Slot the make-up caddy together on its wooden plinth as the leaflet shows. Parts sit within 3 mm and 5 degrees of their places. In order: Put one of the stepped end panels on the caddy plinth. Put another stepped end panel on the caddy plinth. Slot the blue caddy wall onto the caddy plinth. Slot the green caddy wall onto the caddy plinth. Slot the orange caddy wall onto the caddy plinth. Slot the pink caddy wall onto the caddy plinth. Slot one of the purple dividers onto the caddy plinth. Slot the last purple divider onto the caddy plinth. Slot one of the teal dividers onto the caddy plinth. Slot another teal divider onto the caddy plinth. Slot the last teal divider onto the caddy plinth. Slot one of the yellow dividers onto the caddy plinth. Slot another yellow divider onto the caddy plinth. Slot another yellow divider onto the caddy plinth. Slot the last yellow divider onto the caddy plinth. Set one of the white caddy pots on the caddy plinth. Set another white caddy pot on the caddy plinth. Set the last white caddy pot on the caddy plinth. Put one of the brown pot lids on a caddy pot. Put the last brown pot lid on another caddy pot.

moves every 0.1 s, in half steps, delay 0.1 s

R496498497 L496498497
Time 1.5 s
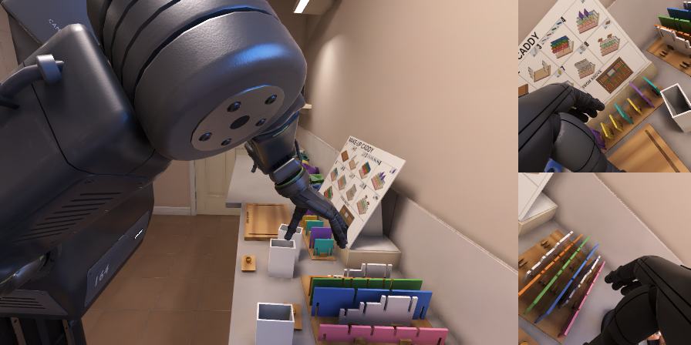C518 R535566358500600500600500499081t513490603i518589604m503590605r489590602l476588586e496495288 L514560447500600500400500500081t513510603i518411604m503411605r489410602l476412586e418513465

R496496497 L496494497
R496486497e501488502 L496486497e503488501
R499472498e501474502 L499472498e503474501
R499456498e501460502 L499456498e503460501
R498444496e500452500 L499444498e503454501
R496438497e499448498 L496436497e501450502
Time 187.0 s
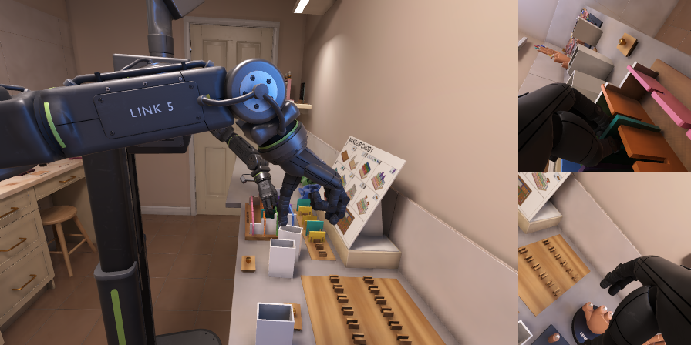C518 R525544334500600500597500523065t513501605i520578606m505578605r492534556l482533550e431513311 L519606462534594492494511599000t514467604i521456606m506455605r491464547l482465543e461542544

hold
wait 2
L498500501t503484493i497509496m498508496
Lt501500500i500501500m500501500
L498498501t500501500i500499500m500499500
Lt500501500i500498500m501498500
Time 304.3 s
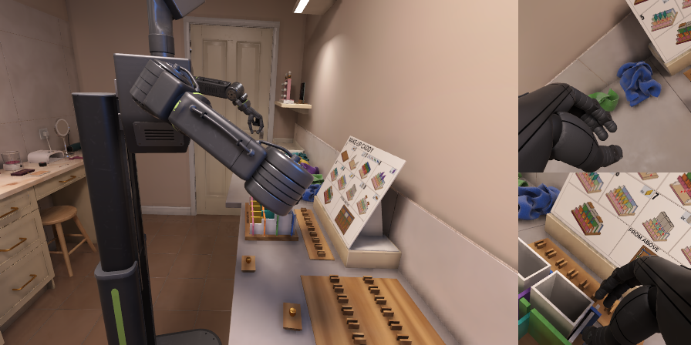C518 R532587444493596526595499531028t513518604i520559605m505558605r491534555l482533550e514535350 L500543546500600500403500477013t513474605i520448605m505448605r491466555l482468550e404490558

R497508413492452497500t500498501l500500501
R497510413492454497500
R495512414494454496500
R494516412493452494500
R494518412493452494500
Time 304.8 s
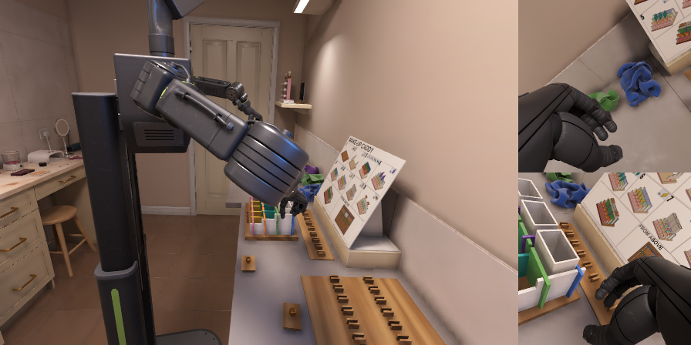C518 R531590424487598516576500565029t513518605i520560605m505560605r491534556l482533550e505520330 L500543547500600500403500477013t513474605i520448605m505448605r491466555l482468550e404490558

R496518411495452494500
R495518414495452494500e479444468
R497520413495452494500e485446476
R497522413495452494500e482464480
R497524413497454493500e472486478
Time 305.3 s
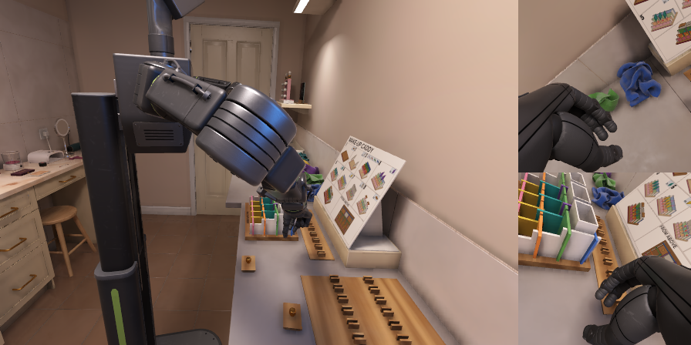C518 R530594407487599508552500585029t513518605i520560605m505560605r491534556l482533550e501511324 L500543546500600500403500477013t513474605i520448605m505448605r491466555l482468550e404490558

R495524414497452493500e465504477
R493526415498452492500
R493526415498450492500
R493528415500450491500
R495530414500450491500
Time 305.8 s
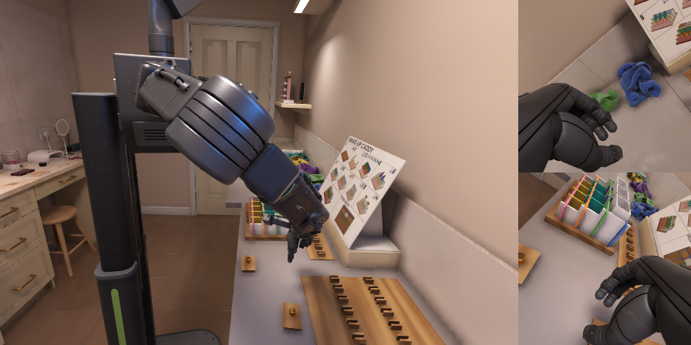C518 R530600386492600501516500599029t513518605i520560605m505560605r491534556l482533550e493511319 L500543546500600500403500477013t513474605i520448605m505448605r491466555l482468550e404490558

R493534415500452491500
R493536415500452491500
R494540421500456491500
R496540429500460491500
R495538447501470493500
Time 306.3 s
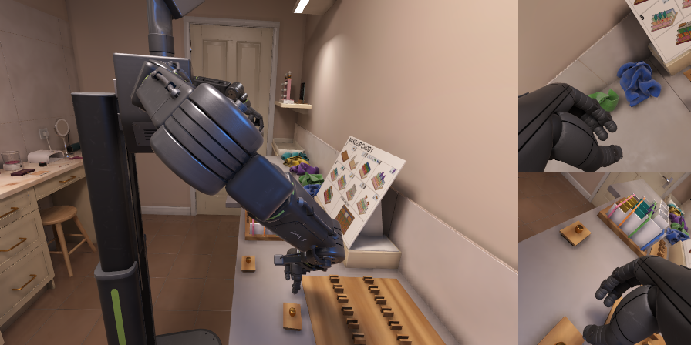C518 R529607370497600500485499599029t513518605i520560605m505560605r491534556l482533550e491513318 L500543546500600500403500477013t513474605i520448605m505448605r491466555l482468550e404490558

R497532464500480496500
R498522481499488498500
hold
hold
R497500499
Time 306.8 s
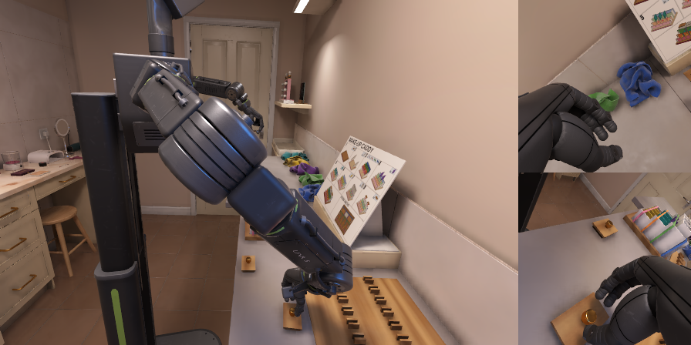C518 R529613362500600500470500595029t513518605i520560605m505560605r491534556l482533550e493516319 L500543546500600500403500477013t513474605i520448605m505448605r491466555l482468550e404490558

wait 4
R498500501
hold
hold
R498498501
hold
hold
hold
R498510501
R498522501t500504500i500498500m500498500
R498528501t500506500i500496500m500495500e515514513
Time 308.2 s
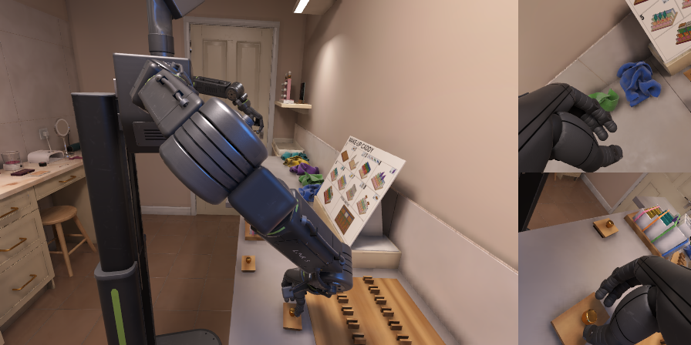C518 R529614362500600500470500595029t513518605i520560605m505560605r491534556l482533550e493517320 L500543546500600500403500477013t513474605i520448605m505448605r491466555l482468550e404490558

R498524501t500506500i500496500e514510511
R497516499t500505500i500496500m500495500
Rt500505500i500496500m500495500
Rt500505500i500496500m500495500
R497498499500502500500t500505500i500495500m500495500
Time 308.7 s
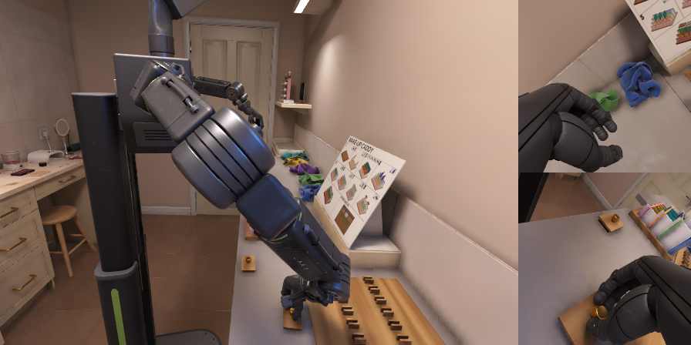C518 R529618363500600500470500595016t513526605i520554605m505553605r491534556l482533550e495519321 L500543546500600500403500477013t513474605i520448605m505448605r491466555l482468550e404490558

Rt500501499i500495500m500497500
Ri500495500m500500499
Rt500505499i500499500m500498499
R498498501t501512497i500498499m500496498r500500499l500500499
R498484501t501515496i499497498m500494498r500500497l501500498
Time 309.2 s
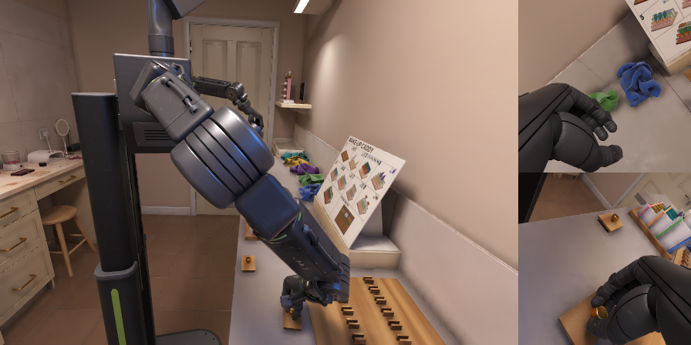C518 R529618362500600500471500596011t513526605i520549606m505551605r491534556l482533550e495519321 L500543546500600500403500477013t513474605i520448605m505448605r491466555l482468550e404490558

R499468503t501513496i499495498
R499446522500498500500l501500498
R500432547m499493497r500500498l500500498
R500428580500496500500r500500498
R501430601500496500500r500500498l500500498
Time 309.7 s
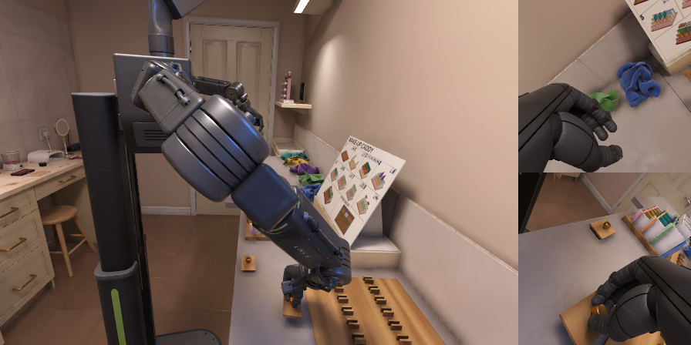C518 R529611366500600500470500595009t513529605i520550605m505551605r492534553l482533548e493515319 L500543546500600500403500477013t513474605i520448605m505448605r491466555l482468550e404490558

R502436618500494500500t501513496i499494498m500492497r500500498e536486521
R502442623500494500500t501515495i499493498r500500498l500501498
R502446627500494500500i498493497r500500498
R500450628502494499500r500501498l500501498
R501454630502494499500m500491496
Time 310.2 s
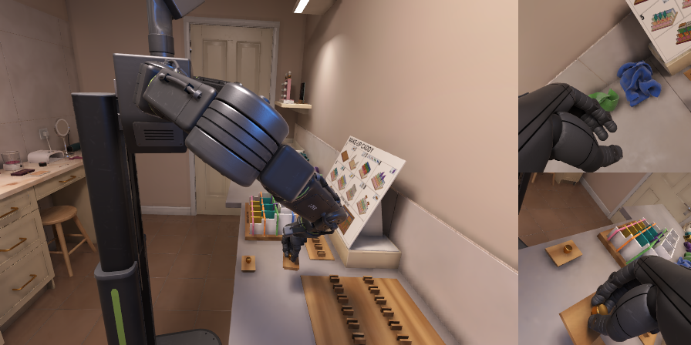C518 R530597390500600499466501594008t513530605i520550605m505551606r492534549l482534545e500512323 L500543546500600500403500477013t513474605i520448605m505448605r491466555l482468550e404490558

R501456630502494499500r500501499e572494568
R501460630503494501500
R501462630503494501500
R502466632502494499500i499493498r500501499l500501499
R501466634502494499500e564494600
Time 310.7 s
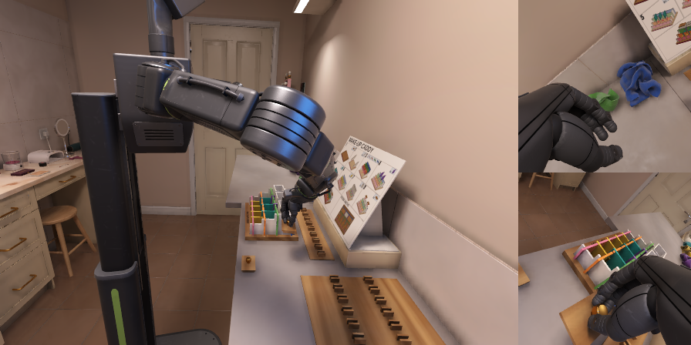C518 R530589418500600500462500593008t513529605i519550605m506551605r492535548l482535543e514511337 L500543546500600500403500477013t513474605i520448605m505448605r491466555l482468550e404490558

R501472634500494500500e561496611
R500478632500494500500e552496612
R500488623502494499500e541508611
R500498608e529512599
R501510577502496499500e517514574
